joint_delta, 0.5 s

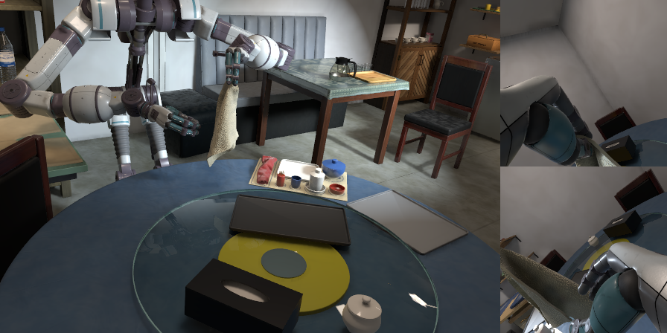R joints 52 46 -55 123 -6 -35 137, 675 -1 230, 33 90 -28, 94 -34 3, 41, tips 22 27 153, 30 88 154, 6 89 154. L joints 79 57 -57 124 20 -35 56, 748 97 409, 62 -37 -69, -59 36 -72, 0, tips 20 -46 154, 27 -64 155, 6 -61 155. Torso joints 483. Base. Camera 2048 -608 794, -76 48 -43, 49 86 9

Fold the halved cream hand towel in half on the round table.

R459466531500457488530500t500500500 L500500500500500500500501t504472490i501517493m501507496 B500500500
